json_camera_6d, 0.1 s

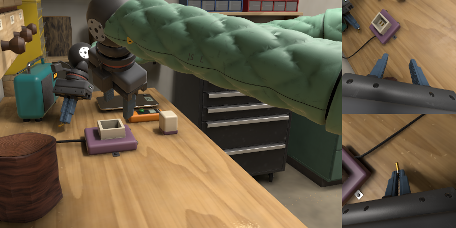R -320 15 1038, -18 95 -24, -95 -10 30, 5. L -107 -21 694, -10 61 78, 71 59 -38, 50. Camera 383, 1 -95 -31
{"right": {"position": [-0.320, 0.015, 1.038], "rotation": [-0.262, -0.287, -0.921, -0.948, -0.102, 0.302], "gripper": 0.005}, "left": {"position": [-0.107, -0.021, 0.694], "rotation": [0.695, -0.520, 0.496, 0.712, 0.594, -0.375], "gripper": 0.050}}

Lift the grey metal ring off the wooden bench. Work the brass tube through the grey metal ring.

{"right": {"position": [-0.321, 0.028, 1.043], "rotation": [-0.263, -0.286, -0.922, -0.947, -0.105, 0.303], "gripper": 0.000}, "left": {"position": [-0.107, -0.021, 0.694], "rotation": [0.696, -0.520, 0.495, 0.712, 0.595, -0.374], "gripper": 0.050}}
